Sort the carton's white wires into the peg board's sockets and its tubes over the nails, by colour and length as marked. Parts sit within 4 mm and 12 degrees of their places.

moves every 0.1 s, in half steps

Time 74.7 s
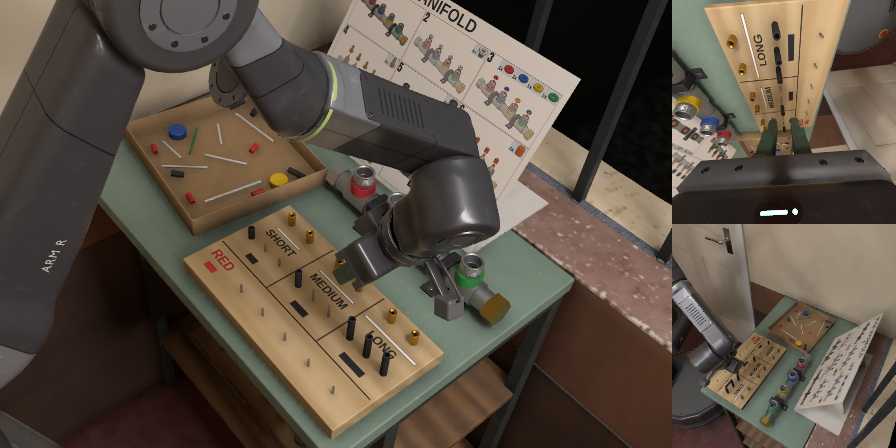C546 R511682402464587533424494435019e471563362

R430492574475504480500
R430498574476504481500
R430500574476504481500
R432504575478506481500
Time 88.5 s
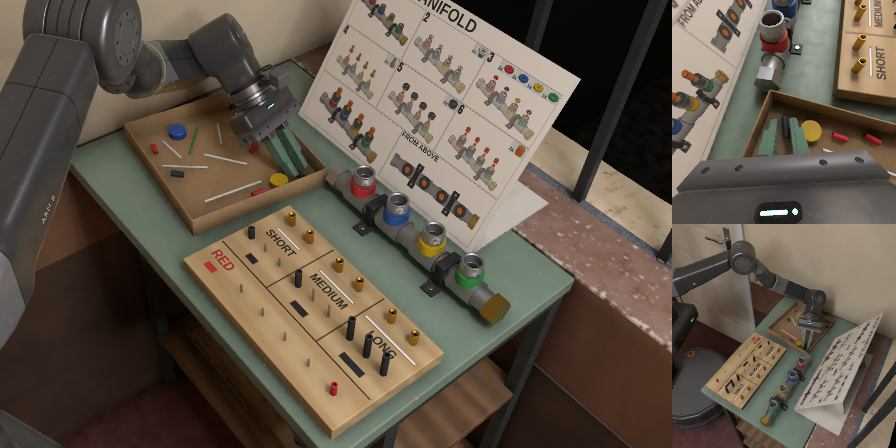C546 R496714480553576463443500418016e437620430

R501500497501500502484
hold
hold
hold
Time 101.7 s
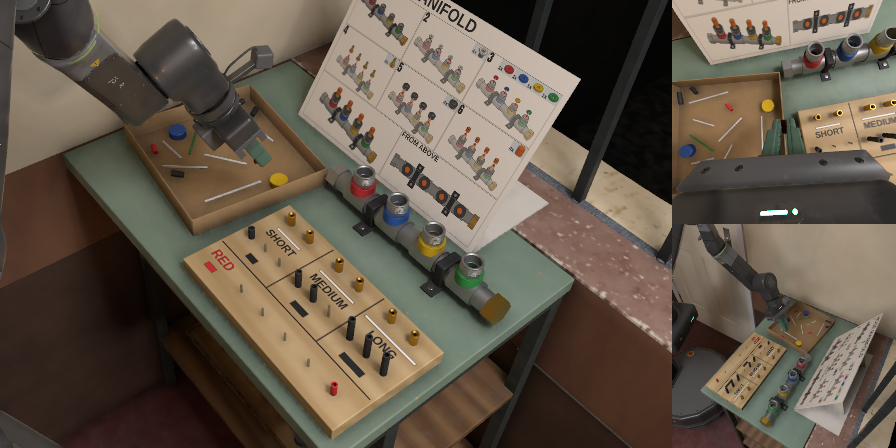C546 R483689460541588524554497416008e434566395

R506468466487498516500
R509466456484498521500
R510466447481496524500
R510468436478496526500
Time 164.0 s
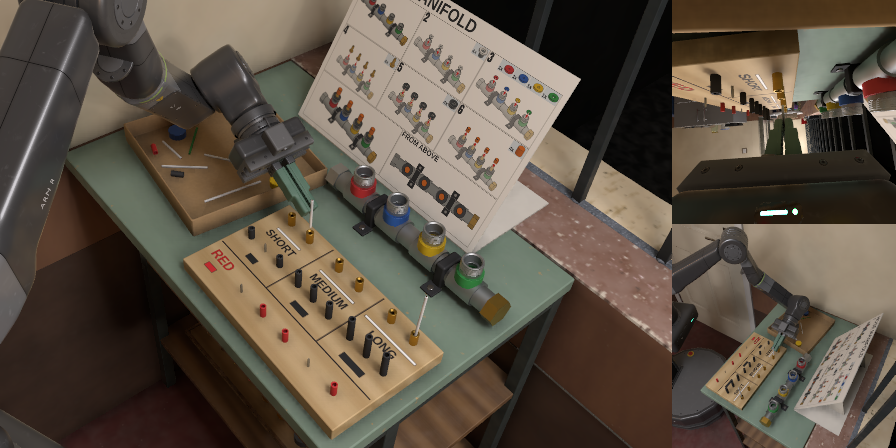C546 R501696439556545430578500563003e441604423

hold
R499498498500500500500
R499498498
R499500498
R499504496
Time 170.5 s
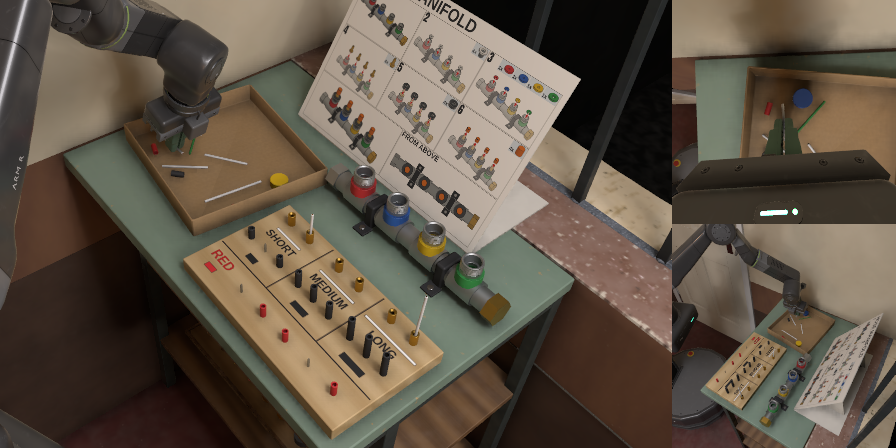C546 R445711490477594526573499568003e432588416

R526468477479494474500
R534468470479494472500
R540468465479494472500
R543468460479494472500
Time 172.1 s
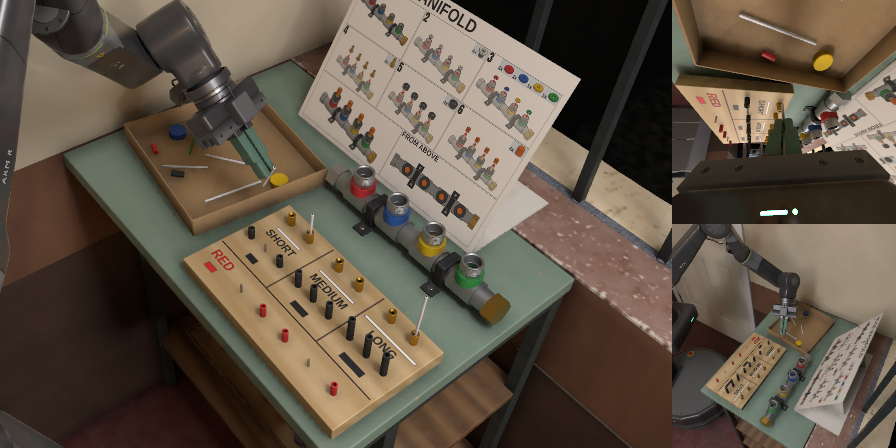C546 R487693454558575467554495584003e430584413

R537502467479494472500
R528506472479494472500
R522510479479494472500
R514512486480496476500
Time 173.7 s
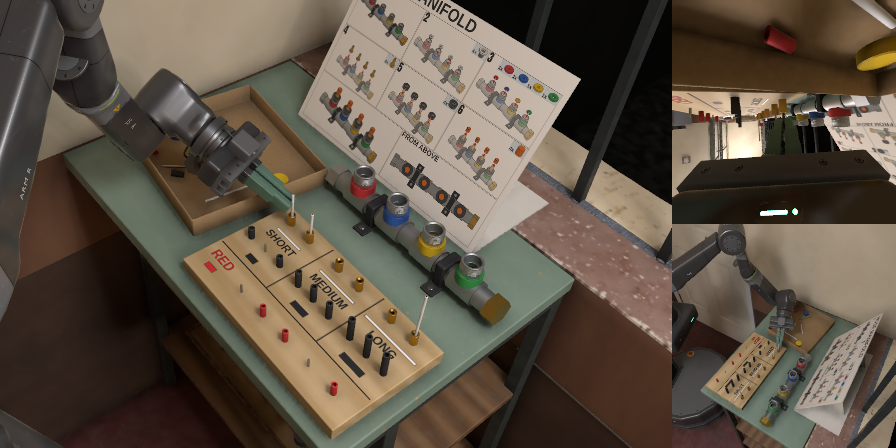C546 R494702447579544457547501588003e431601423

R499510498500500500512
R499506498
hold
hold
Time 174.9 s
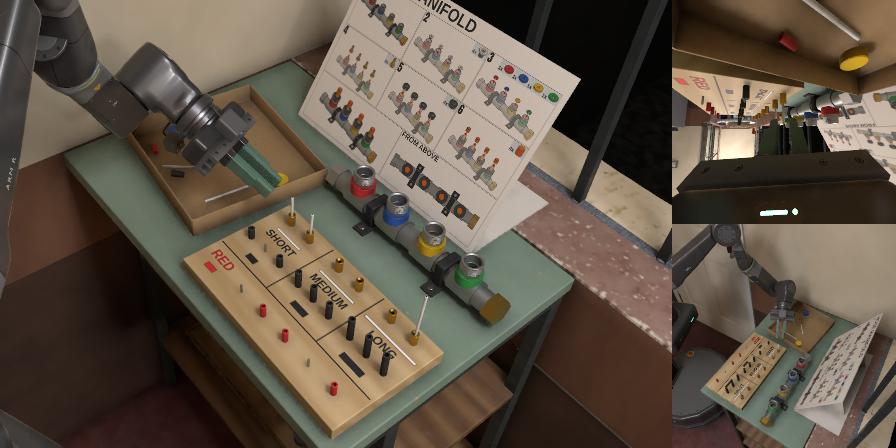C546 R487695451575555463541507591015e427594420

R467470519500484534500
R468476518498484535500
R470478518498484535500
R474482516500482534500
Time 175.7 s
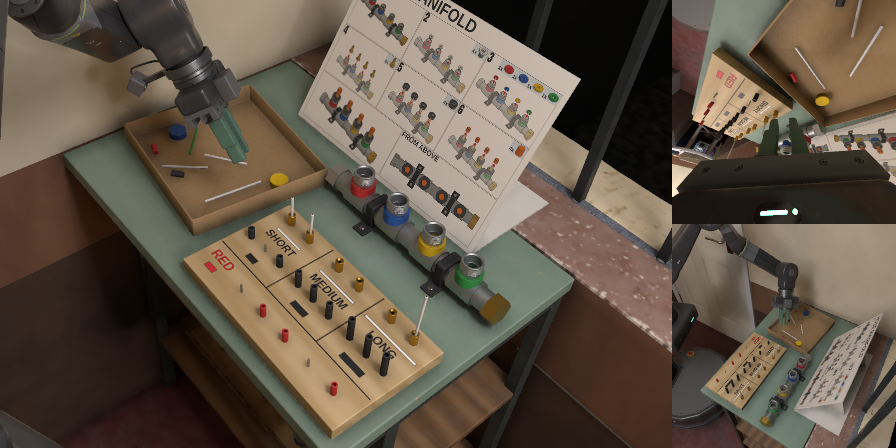C546 R475689460545587477508522597015e426578408

R484500515498484533500
R485506512500484534500
R485508512500484534500
R487510511500484534500
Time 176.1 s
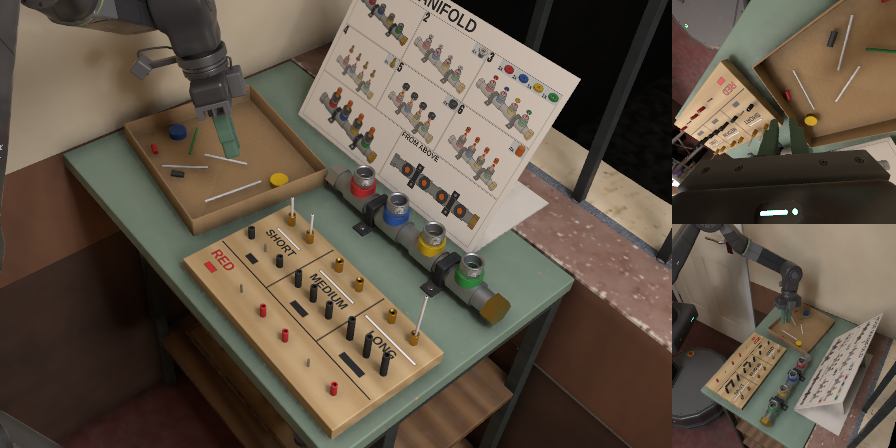C546 R472690463524595481489522597015e429577407

R491514510500484534500
R493518509498482535500
R492520507498482535500
R492522507500484534500
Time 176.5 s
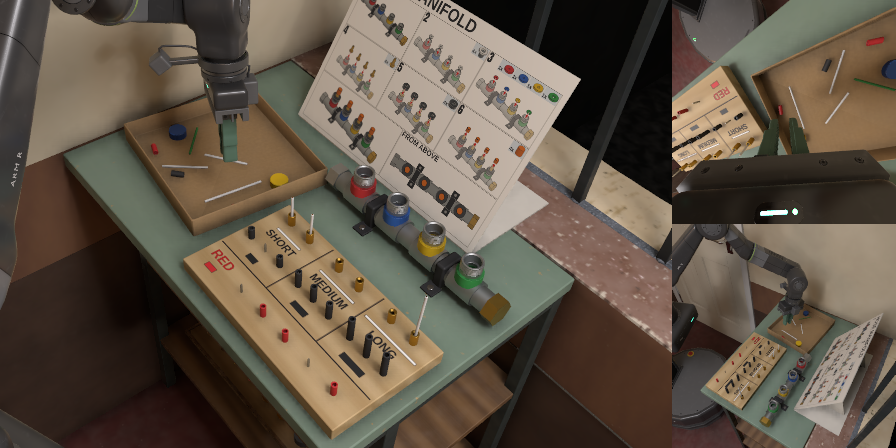C546 R470695465500598482471518594015e435581409

R496524506500484534500
R497526503498484535500
R497528503500484534500
R499530503500484534500
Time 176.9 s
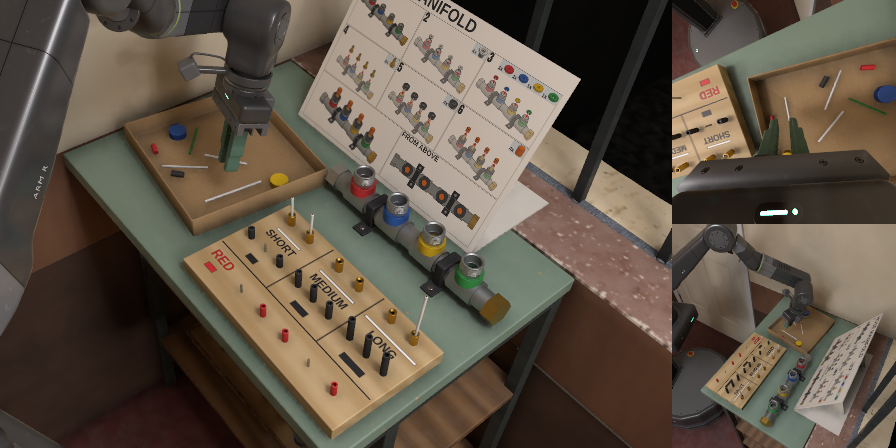C546 R469701467477595480456509589015e443589413

R500532500499484532500
R500530500499488526500
R499524498500492517500
R501512497501496508500
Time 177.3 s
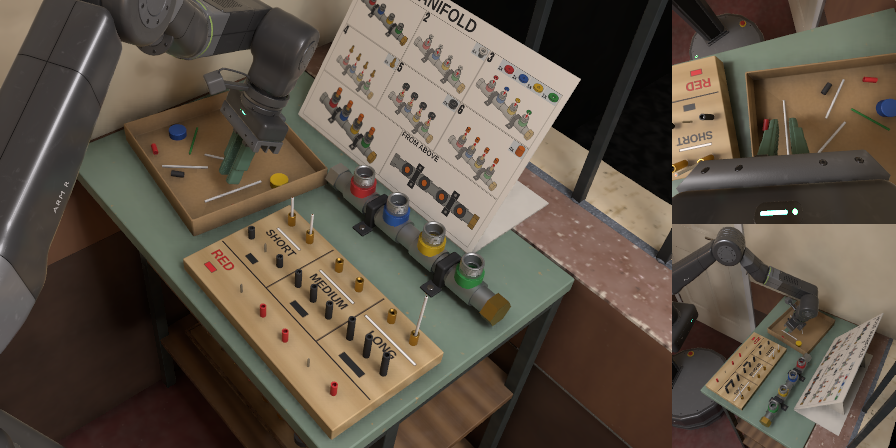C546 R469707467464590477448501585015e449599417

hold
R499498498500500500500
hold
R499502498
R497514499
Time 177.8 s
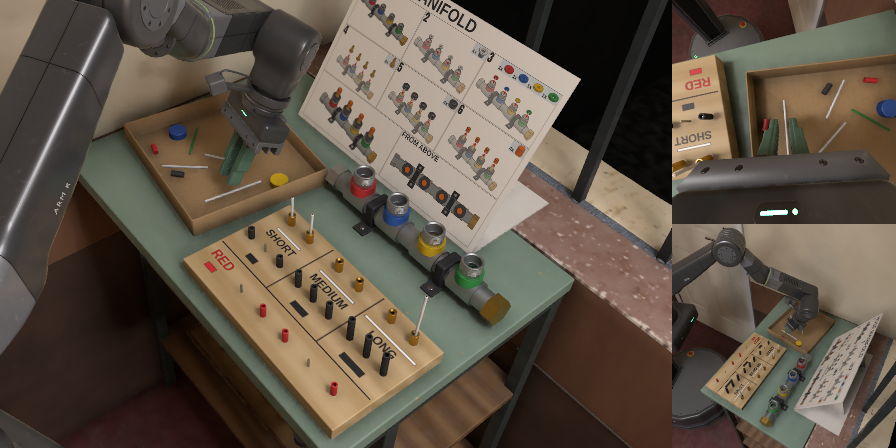C546 R469708467463590477448500585015e450600418

R496528500
R496530500
R497524499
R499514498
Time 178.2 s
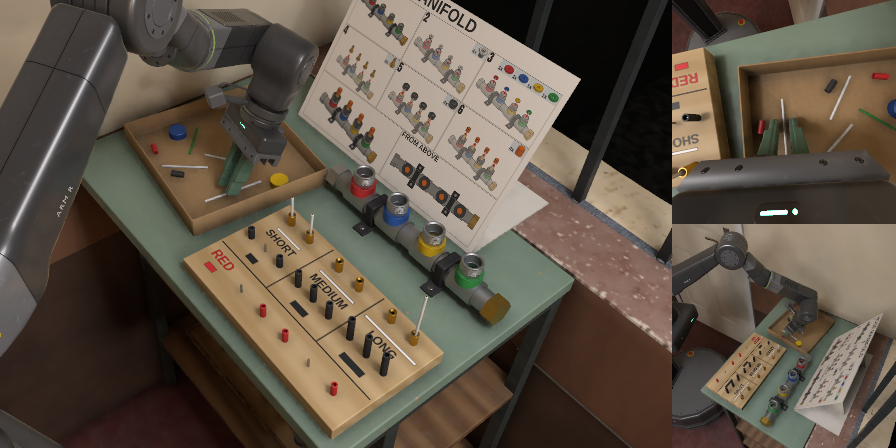C546 R469714467463590476448501585015e450604419

R500506500
R500502500
R499500498
R499500498500500500485
hold
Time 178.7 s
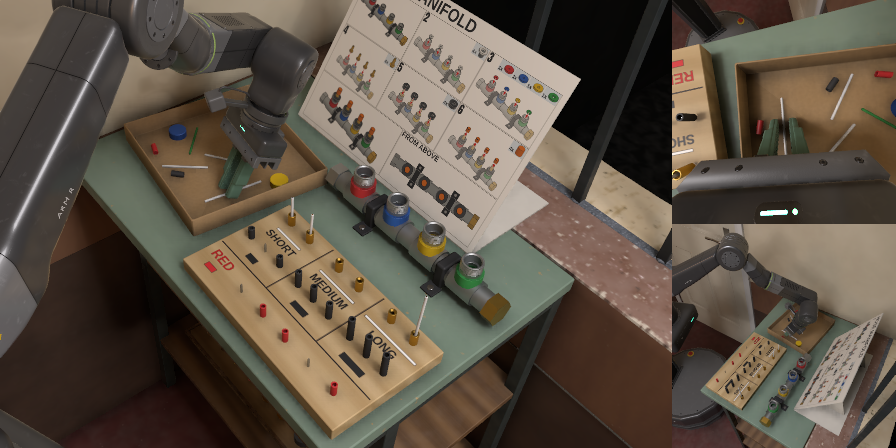C546 R469715467463590477448500585015e450604420

hold
hold
R500496496
R502480495
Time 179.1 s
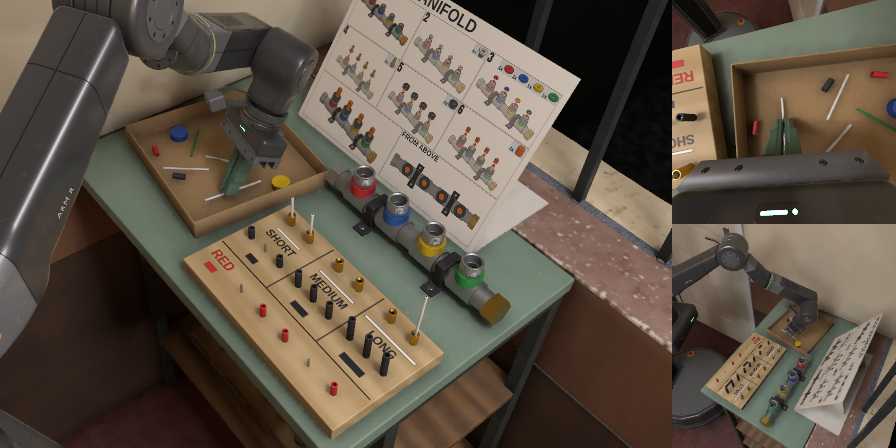C546 R469715467463590476448501585003e450604420

R504462494501500497500
R508454488501506487500
R513452482500514477500
R517450478498516471500
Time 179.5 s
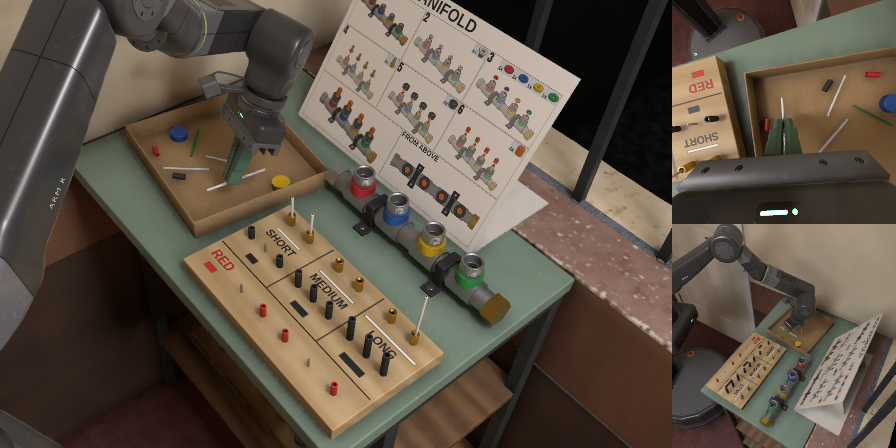C546 R471706465470593479452505588003e448595415

R525452471499518468500
R531454464498518467500
R536456459498516467500
R539462455499516468500
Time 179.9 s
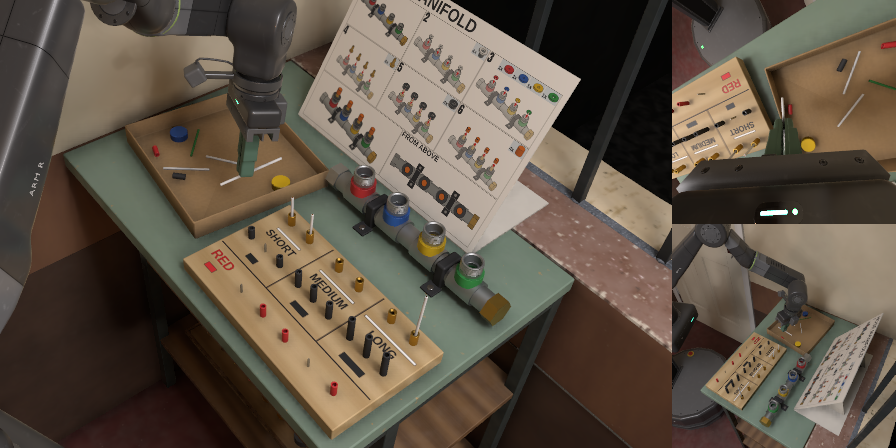C546 R477696458491598480467516593003e443582407

R544464451499518468500
R548468447498518467500
R551470444498518467500
R553474441499518468500
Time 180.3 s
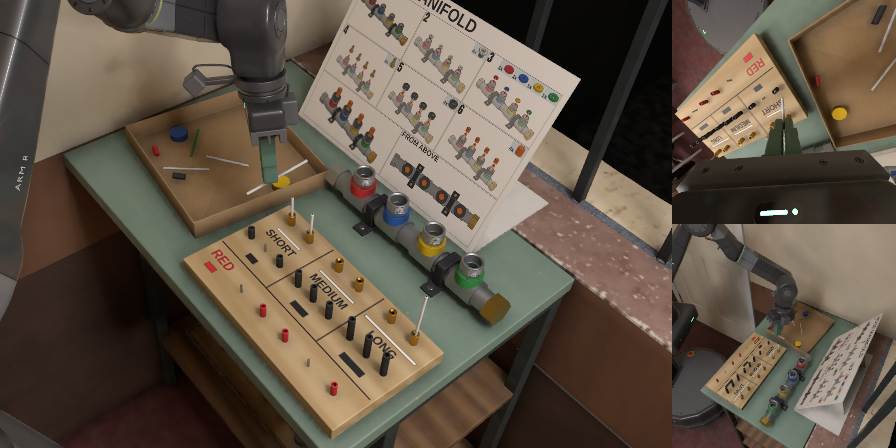C546 R486689448510597479483522596003e442573400

R554478441499516468500
R556480440498516467500
R556482440498518467500
R554488439499518468500
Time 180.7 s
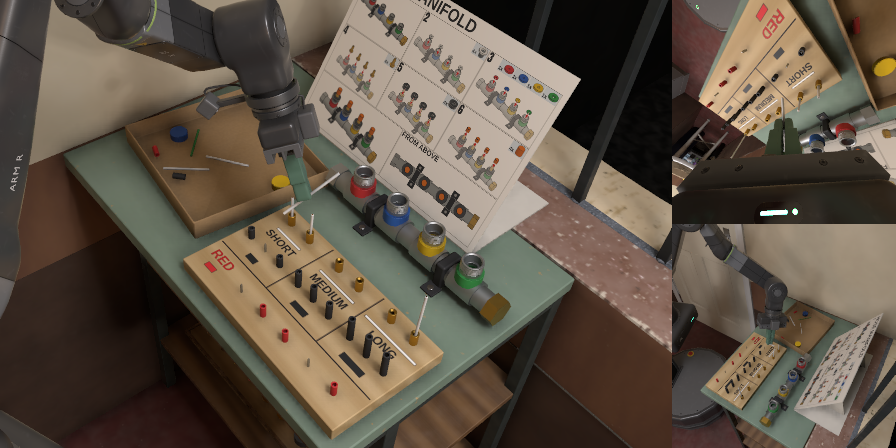C546 R500684434532591475505525597003e443568394

R554492439499518468500
R554494441498518467500
R553498443498518467500
R548502447498516467500
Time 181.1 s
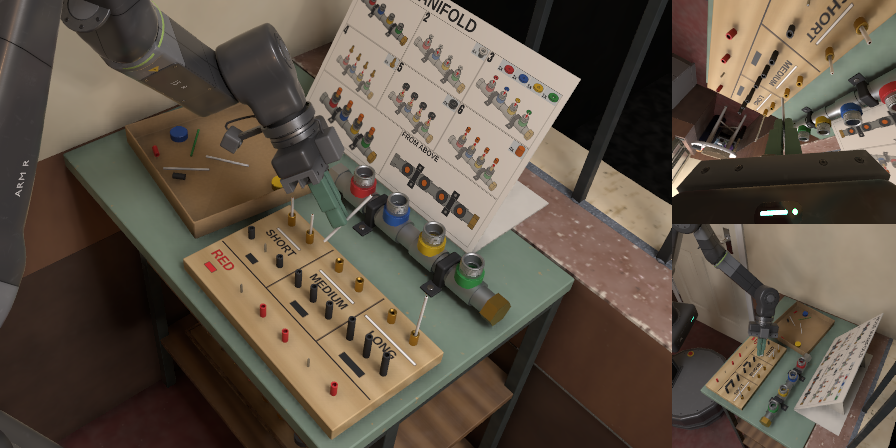C546 R513683421550581468524522594003e447568391

R547504448498516467500
R544508453499518468500
R541512456499518468500
R534516461499518468500
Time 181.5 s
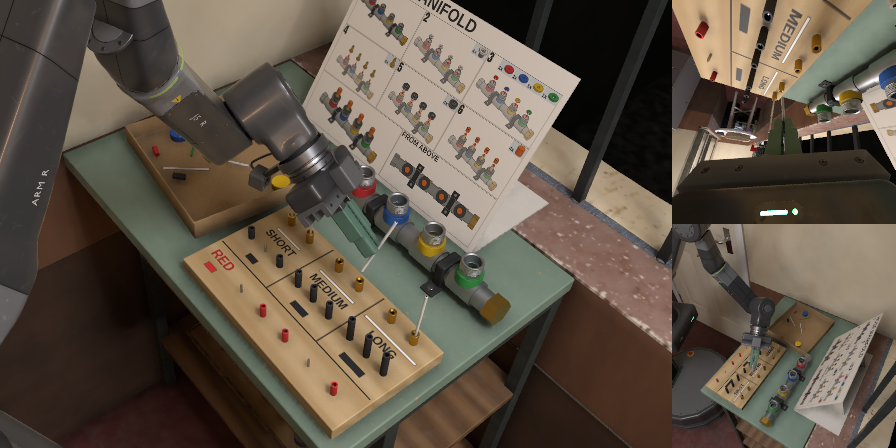C546 R523685410563566460541516590003e453572393

R530520467500518466500
R524524474500516466500
R518526480499516470500
R510524488500514477500
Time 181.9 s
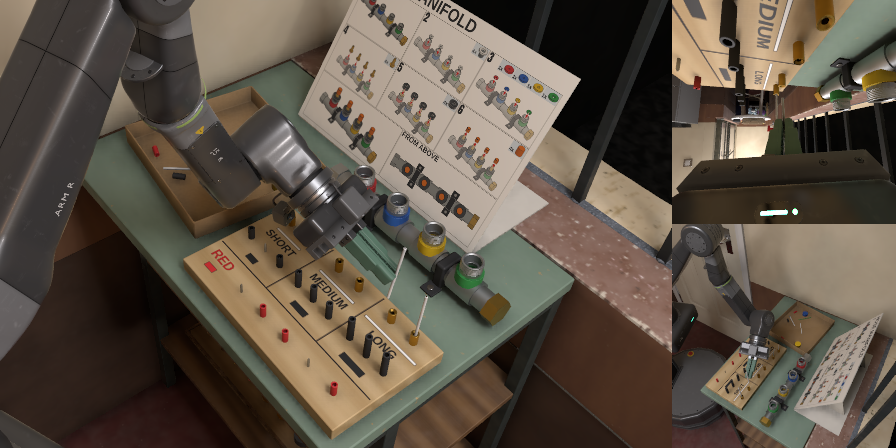C546 R528690405571552452554505584003e460582400

R505520492498510484500
R500510496499504492500
hold
hold
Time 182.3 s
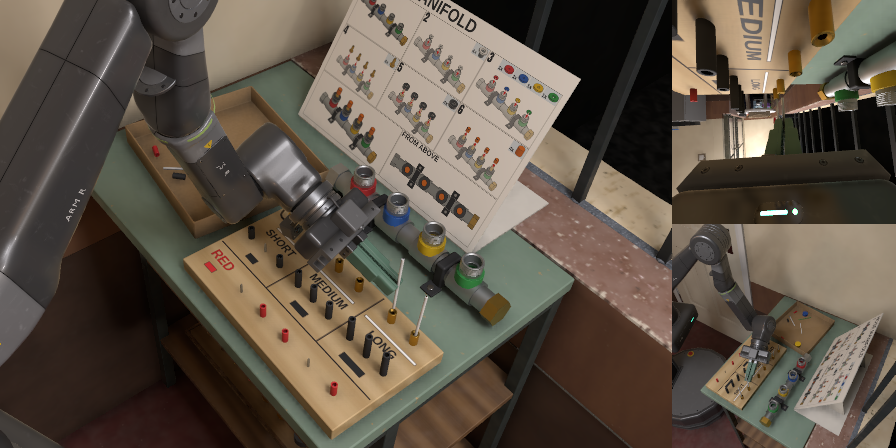C546 R530694404573544447559500581003e462587403

hold
R500500500
hold
R499502498
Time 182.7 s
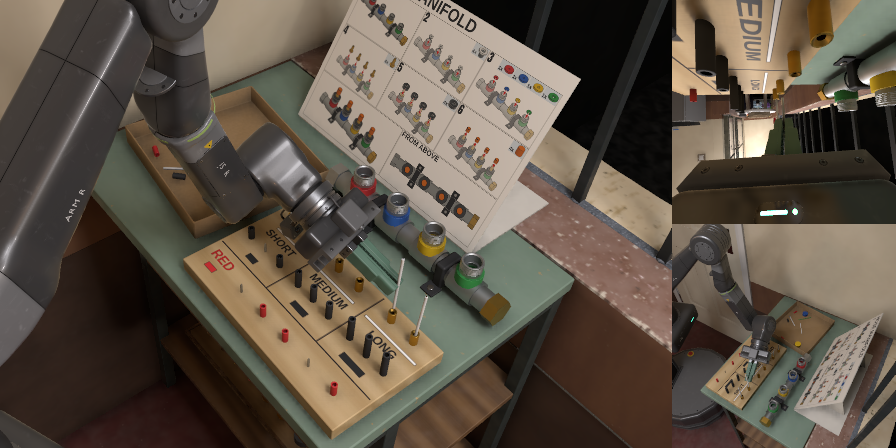C546 R530694404573544447559500581003e462587403

R499506496
R497510497
R497512499
R499514498
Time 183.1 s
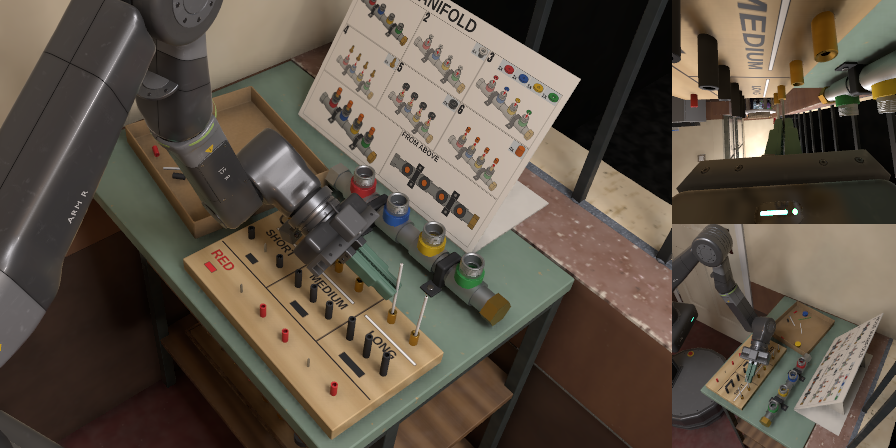C546 R529696404573544447559500581003e463589404

R499518498
R499518498
R497514499
R497508499500500500512
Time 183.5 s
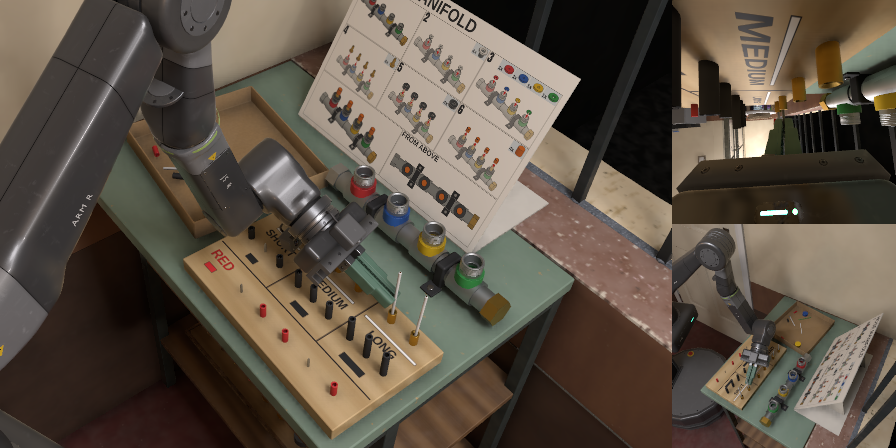C546 R529700404573544447559501581003e464592405

R500502500
R500500500
hold
hold
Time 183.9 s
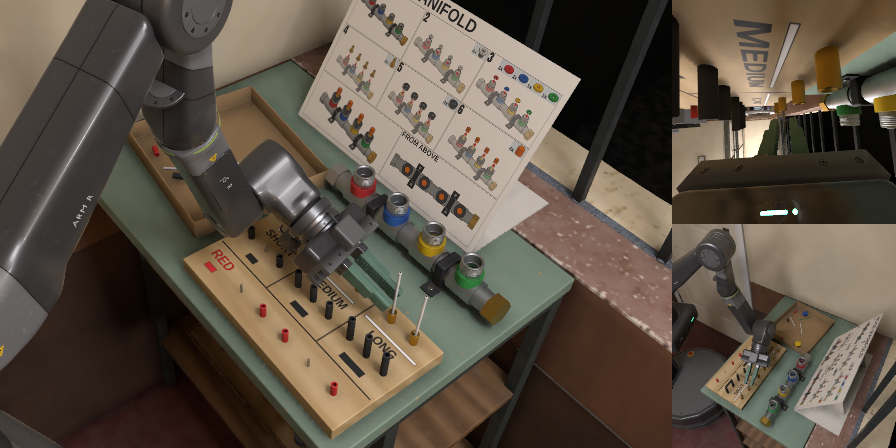C546 R529701404573544447559501581015e464592406

hold
R494494502503500501500
R486486508505500507500
R476478516506498515500
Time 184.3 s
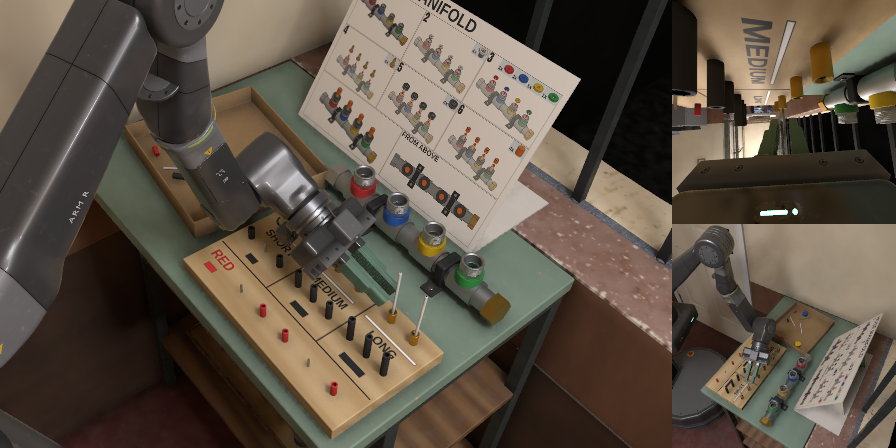C546 R527699405571548448558501581015e462590405

R466476524509494524500
R455476534512494532500
R447478541513494534500
R441482548515492533500
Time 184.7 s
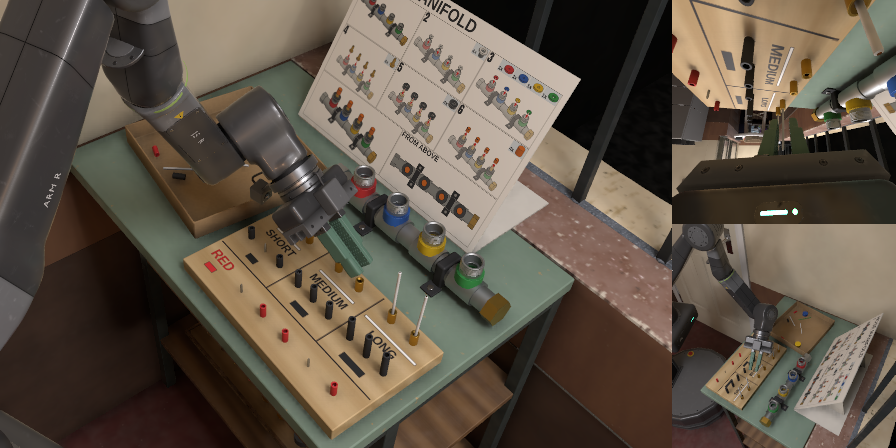C546 R517694413560568457553507584015e454579401

R436484552515492535500
R431486556514494536503
R428490559514494536500
R425494563515494535500
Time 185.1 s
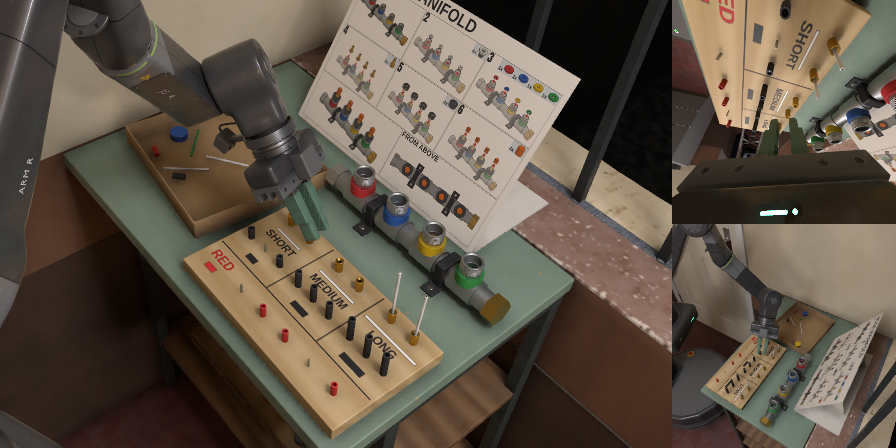C546 R504692425544583467547510588015e445572398

R424498563515494535500
R422500566514494536500
R423502568514494536500
R422506566514494536500
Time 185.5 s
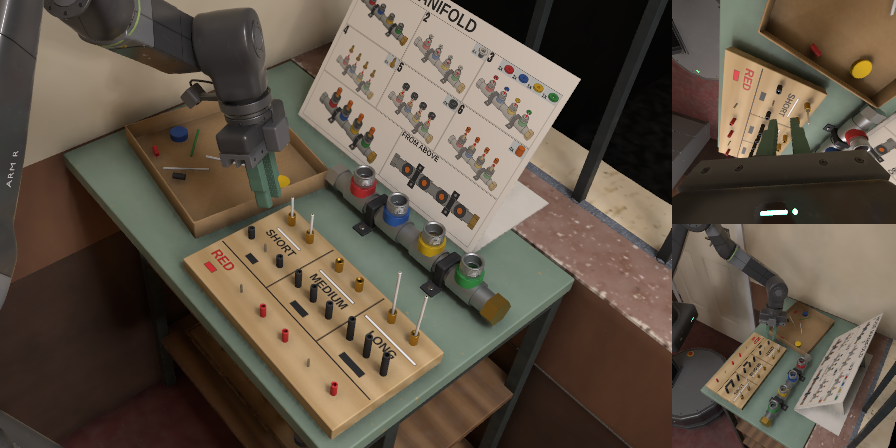C546 R485692442519596480538512592018e439571398

R424508565514494536500
R426510565514494536500
R429512561515494535500
R432516558515494535500
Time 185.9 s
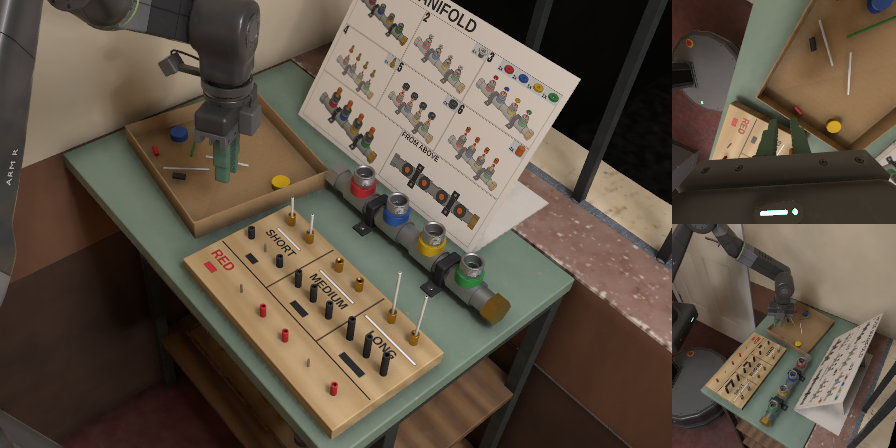C546 R468695456494599491530511595018e437573402

R437516554514494536500
R442520550514494536500
R447520546514494536500
R454522541514494536500
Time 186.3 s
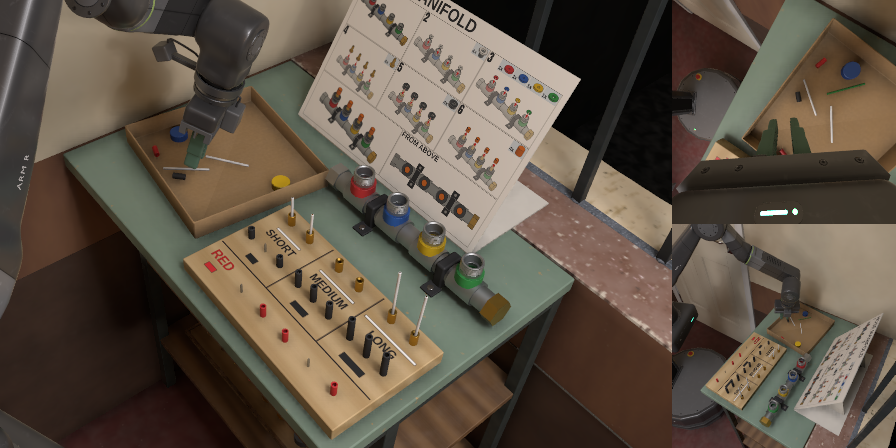C546 R455699468468595500523508597018e439580407

R460524535514494536500
R469526527514494536500
R477526519514494536500
R485524510512494532500
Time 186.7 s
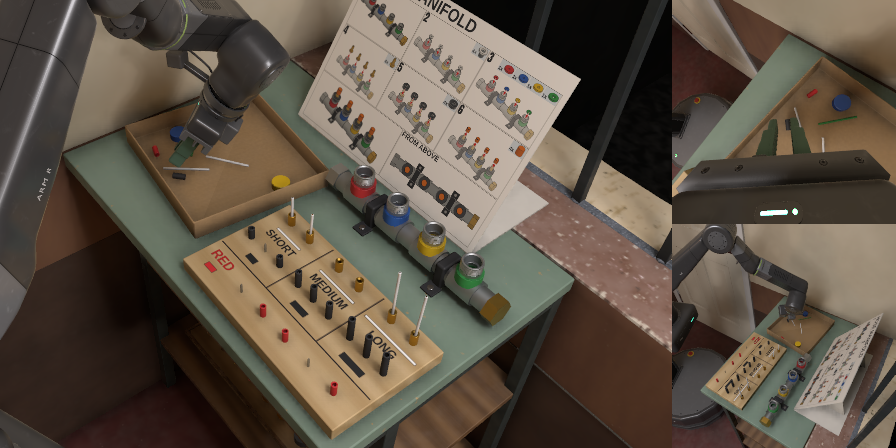C546 R448704474444583507516503599018e445589412

R494522502509496524500
R499514498506498515500
R501506497503500507500
hold
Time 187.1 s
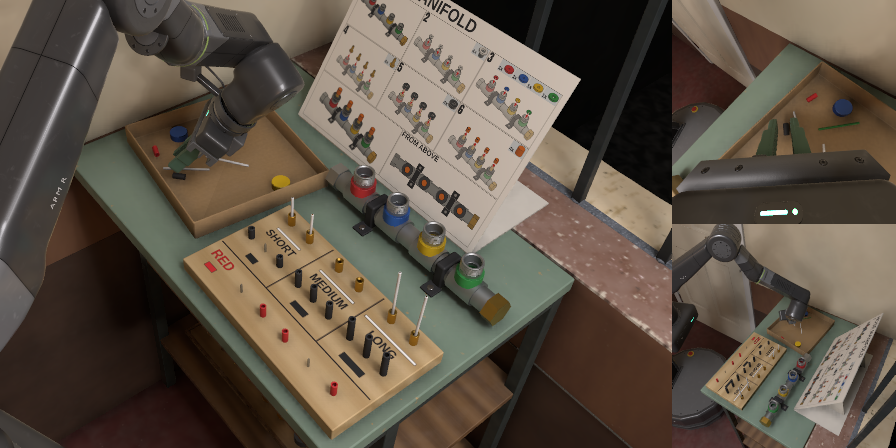C546 R448707475436577509515500599018e450594414

hold
hold
R499512498
R497526499502498499500
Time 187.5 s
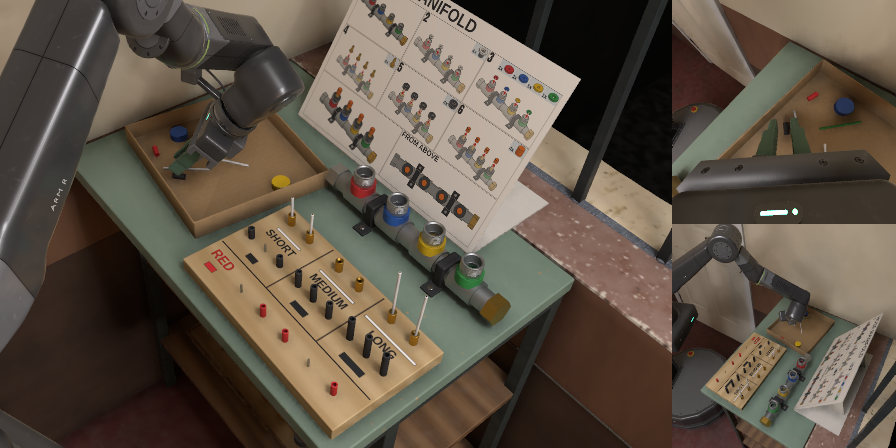C546 R448709475436577509514500599018e450595415

R497528499
R499524498
R501516497
R499508498
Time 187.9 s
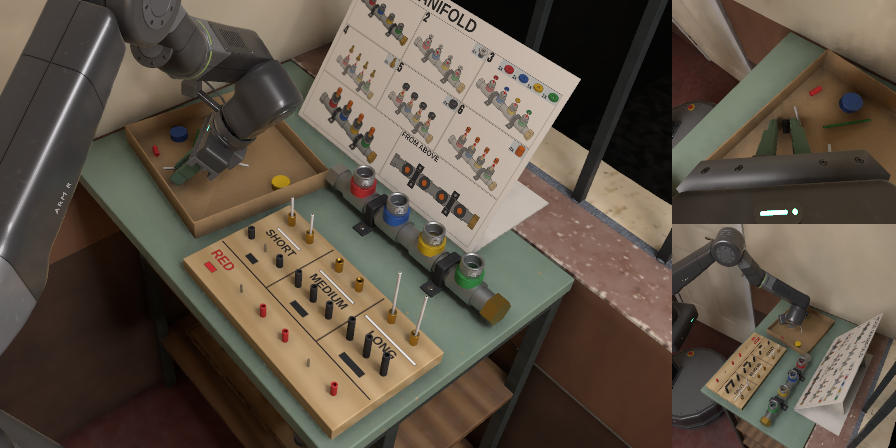C546 R448714475436577509514500599018e451599417

R499502498
hold
R499498498500500500482
hold
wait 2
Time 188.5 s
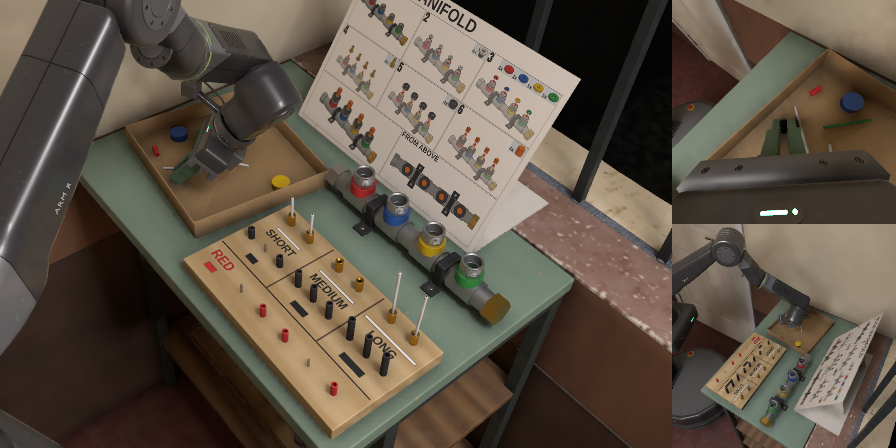C546 R448714475436577509514500599009e451599417

hold
hold
R501496497499500498500
R501490497498502494500
R503482497495504491500
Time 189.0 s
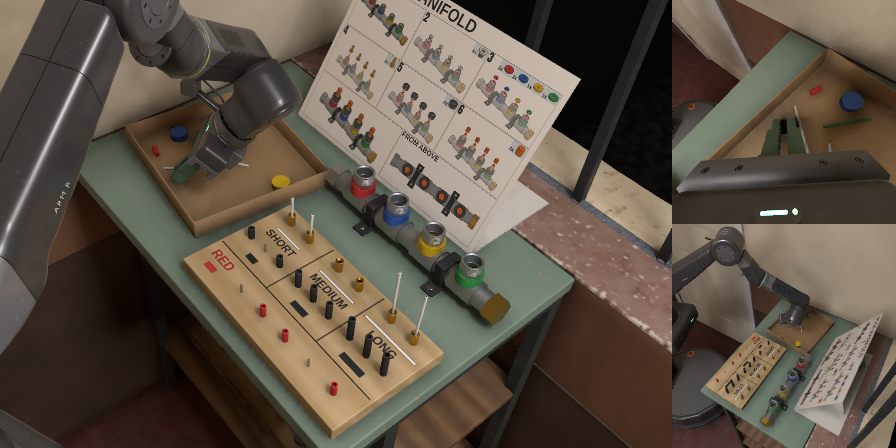C546 R448713475438578509514500599009e450598416

R505476492492506484500
R510472486486510475500
R516470479482512470500
R520472475482512468500
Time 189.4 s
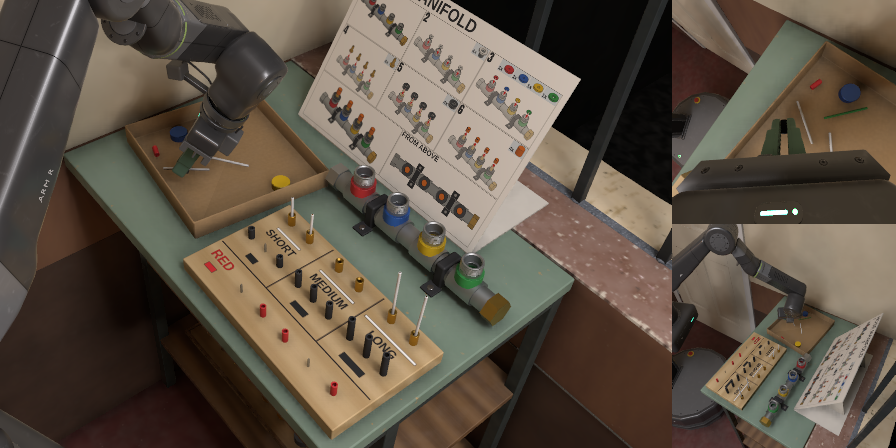C546 R450708472452588504522507597009e444589413

R525474471483512468500
R530476465483512468500
R533478462482514468500
R536480459482514468500
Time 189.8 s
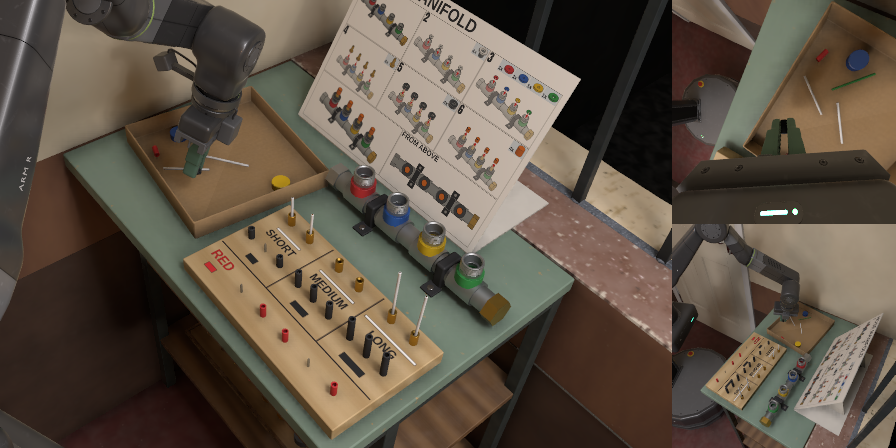C546 R456703466472596497532512594009e438581409

R539482455482512468500
R540482453482512468500
R542486452482512468500
R542488452483512468500
